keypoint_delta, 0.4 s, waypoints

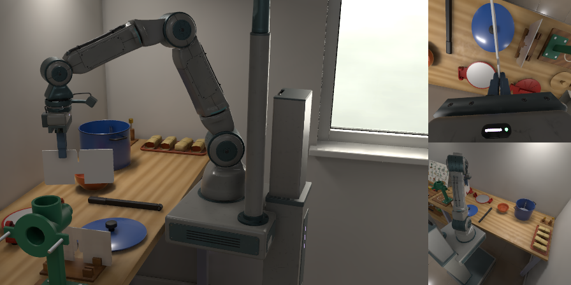R -406 468 1331, 0 100 -1, 14 -1 -99, 2. Base. Camera 1590, 0 31 95, 100 -1 0

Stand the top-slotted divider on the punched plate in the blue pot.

R494477643495499493504499505 B500500500
